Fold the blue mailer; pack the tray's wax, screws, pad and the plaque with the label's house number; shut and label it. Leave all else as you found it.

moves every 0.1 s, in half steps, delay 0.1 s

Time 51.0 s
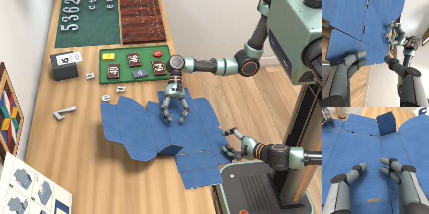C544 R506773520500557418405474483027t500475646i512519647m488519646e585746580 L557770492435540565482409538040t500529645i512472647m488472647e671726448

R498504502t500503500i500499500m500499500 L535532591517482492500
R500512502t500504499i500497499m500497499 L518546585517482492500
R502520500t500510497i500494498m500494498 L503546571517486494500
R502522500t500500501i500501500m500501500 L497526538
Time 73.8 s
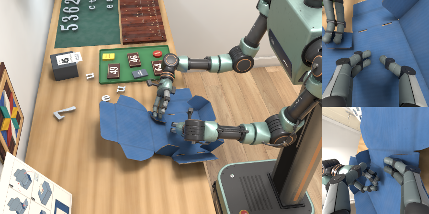C544 R491765520484538409463583541040t500471645i512527647m488527646e579744585 L514777509488572568598521495019t500518645i512482647m488482646e599746479

R507476523502496500500
R509464541504496500500
R507466553506496501500
R501478559508496499500
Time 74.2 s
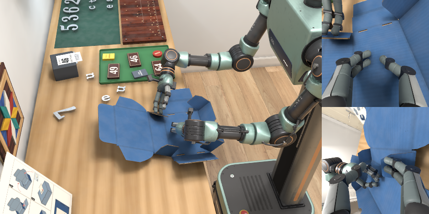C544 R493760527485540409462582542040t500471645i512528647m488527646e579745590 L514777509488572568598521495018t500518645i512482647m488482646e599746479

R494490562512496499500
R490498561514498502500
R490496565510500501500
R493494556506500501500
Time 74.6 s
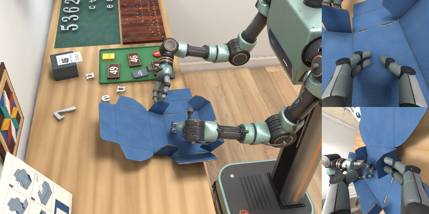C544 R491759540486547413461578548040t500471645i512528647m488528646e577743600 L514777509488572568598521495019t500518645i512482647m488482646e599746479

R496494532
hold
hold
hold
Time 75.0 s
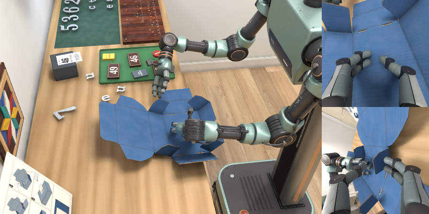C544 R491758544486548413460578549040t500471645i512528647m488528646e576743604 L514777509488572568598521495019t500518645i512482647m488482646e599746479

hold
R503494525503486510500
R506490549505472523500
R506500545506460533500
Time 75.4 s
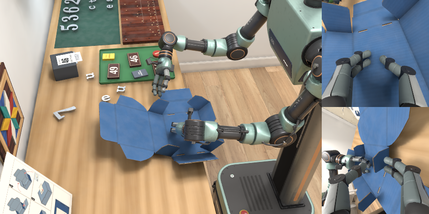C544 R491757547489548413454575547040t500471645i512528647m488528646e576742605 L514777509488572568598521495019t500518645i512482647m488482646e599746479

R507514521503452539500 Lt500510504
R508524503501446542500
R508530497497444542500
R508532497493446541500
